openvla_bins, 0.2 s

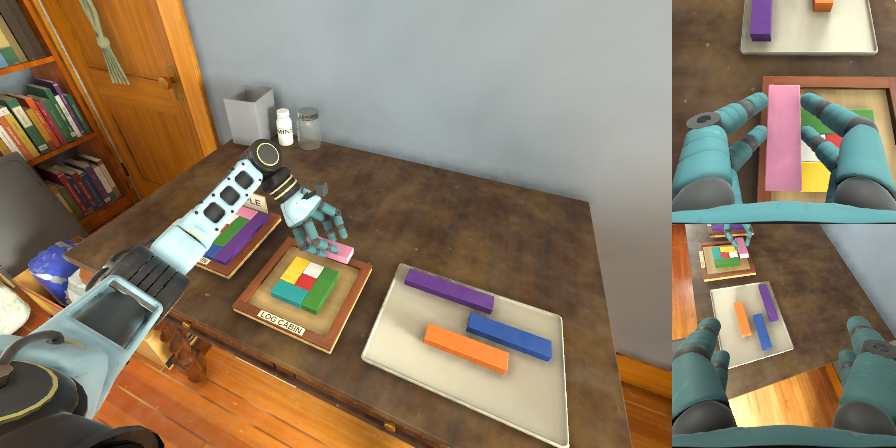R 466 23 326, -51 4 86, 68 -59 44, 112, tips 19 -66 131, 19 66 131, -19 66 131, -19 -66 131. L -9 39 687, 62 73 28, -42 61 -67, 28, tips 19 22 131, 19 -22 131, -19 -24 131, -19 24 131. Base. Camera 582, 0 -74 -67

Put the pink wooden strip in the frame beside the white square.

128 128 128 128 128 128 255 128 128 128 128 128 128 128 128 128 128 128 128 126 129 130 128 128 128 65 128 128 128 128 128 128 128 128 128 128 128 128 128 128 128
